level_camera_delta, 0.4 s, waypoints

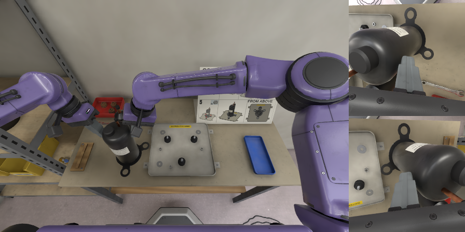R -141 445 270, -36 93 -8, -92 -37 -15, 0. L -256 446 270, 37 93 -8, -92 38 14, 0. Base. Head 0 52. Camera 665, 0 79 61, 100 0 0

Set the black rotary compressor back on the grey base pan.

R543482509501500508500 L565484508501500494500 B500500500 E501499
